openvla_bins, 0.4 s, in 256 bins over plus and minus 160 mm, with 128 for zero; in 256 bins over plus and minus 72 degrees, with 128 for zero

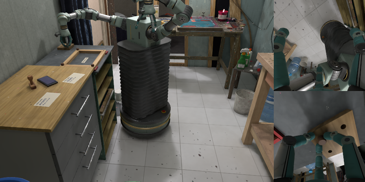R -627 -413 1988, 1 84 54, -39 -49 78, 25, tips 0 -21 146, 18 10 146, -18 10 146. L 78 -433 1499, 2 86 50, -99 -6 14, 142, tips 0 82 147, 71 -41 147, -71 -41 147. Base. Camera 1599, -2 -86 -51

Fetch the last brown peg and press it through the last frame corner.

127 126 130 126 128 127 57 128 128 128 129 129 128 128 129 128 128 128 128 128 128 128 255 128 128 128 128 128 128 128 128 128 128 128 128
